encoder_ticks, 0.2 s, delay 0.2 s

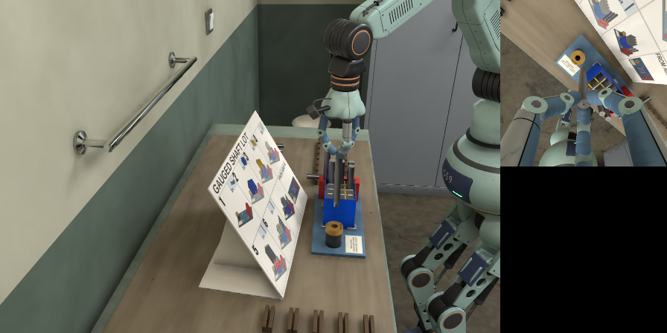R joints -21 26 80 -3 67 116, 512 193 269, 1 0 -100, -8 -100 0, 10, tips 0 -12 146, 11 6 146, -12 7 146. Torso joints 280. Base. Camera 873 1106 750, -15 -87 -47, -98 18 -3
1810,2340,2960,2013,2807,3371,10,0,-12,146,11,6,146,-12,7,146,280,0,0,2048

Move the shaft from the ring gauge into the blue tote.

1893,2231,3092,2023,2784,3286,8,0,6,135,-12,-7,129,13,-7,128,280,0,0,2048
